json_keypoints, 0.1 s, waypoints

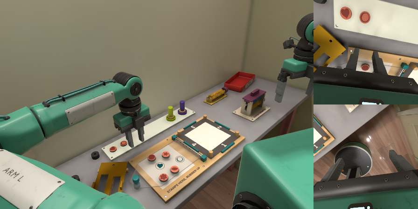R 465 -274 177, 0 0 -100, 0 -100 0, 110. L 547 253 65, -1 0 -100, 43 -90 0, 32. Camera 2 282 518, 84 -17 -51, -24 -97 -7
{"right": {"points": [465.1, -274.1, 297.5, 464.9, -209.0, 177.5, 464.8, -339.0, 177.5]}, "left": {"points": [547.8, 253.6, 184.6, 558.3, 229.5, 64.6, 536.0, 277.0, 64.6]}}

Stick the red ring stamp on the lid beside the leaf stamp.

{"right": {"points": [464.8, -274.4, 297.3, 464.7, -209.4, 177.3, 464.7, -339.4, 177.3]}, "left": {"points": [598.7, 291.2, 176.6, 610.1, 267.6, 56.6, 587.4, 314.9, 56.6]}}
